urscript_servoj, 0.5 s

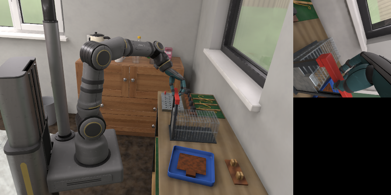R joints -9 1 24 100 -45 73 53, 440 93 210, -10 -38 -92, 95 -30 2, 11, tips 9 29 105, 18 52 106, -1 53 106. Torso joints 429. Base. Camera 64 -753 621, 24 87 -43, 97 -24 6
servoj([-0.1494, 0.0178, 0.4118, 1.7446, -0.7870, 1.2786, 0.9287])
rq_move(220)
set_thumb([0.009, 0.029, 0.105])
set_index([0.018, 0.052, 0.106])
set_middle([-0.001, 0.053, 0.106])
set_torso([0.429])
set_base([0.000, 0.000, 0.0000])

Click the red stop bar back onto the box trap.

servoj([-0.1465, 0.0126, 0.4078, 1.7307, -0.7707, 1.2918, 0.9041])
rq_move(255)
set_thumb([0.016, 0.064, 0.085])
set_index([0.016, 0.029, 0.095])
set_middle([0.003, 0.040, 0.100])
set_base([0.000, 0.000, 0.0002])
